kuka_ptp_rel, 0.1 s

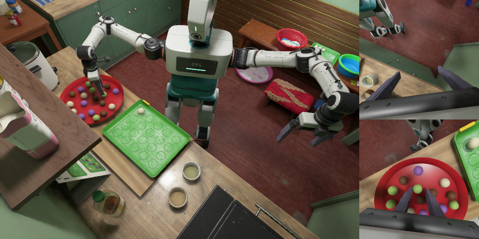R joints 82 118 -70 121 -80 99 -107, 221 -516 99, 0 1 -100, 93 38 0, 43. L joints 139 45 -131 59 119 -104 5, 498 441 271, 0 0 -100, 0 100 0, 128. Torso joints 366. Base. Camera 918 -14 989, -53 -4 -85, -12 99 4

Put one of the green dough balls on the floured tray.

R: PTP_REL {A1 -0.11, A2 0.34, A3 -0.69, A4 0.00, A5 -0.31, A6 -0.72, A7 -0.43}
L: PTP_REL {A1 0.12, A2 0.06, A3 0.00, A4 0.18, A5 -0.01, A6 -0.01, A7 0.10}
